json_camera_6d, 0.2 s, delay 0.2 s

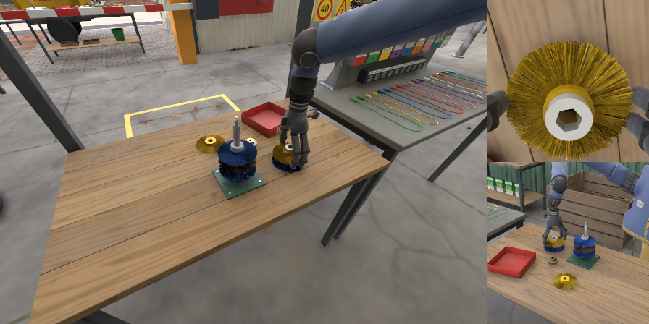R 177 -43 752, 1 74 67, 22 66 -72, 119, tips 0 -71 177, 15 71 178, -15 71 178. Camera 535, 0 -73 -68
{"arm": {"position": [0.177, -0.043, 0.752], "rotation": [0.974, -0.159, 0.159, 0.225, 0.656, -0.721], "gripper": 0.119, "thumb": [0.000, -0.071, 0.177], "index": [0.015, 0.071, 0.178], "middle": [-0.015, 0.071, 0.178]}}

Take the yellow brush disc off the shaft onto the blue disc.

{"arm": {"position": [0.178, -0.033, 0.762], "rotation": [0.974, -0.158, 0.160, 0.225, 0.660, -0.717], "gripper": 0.105, "thumb": [0.000, -0.048, 0.178], "index": [0.015, 0.053, 0.179], "middle": [-0.015, 0.053, 0.180]}}
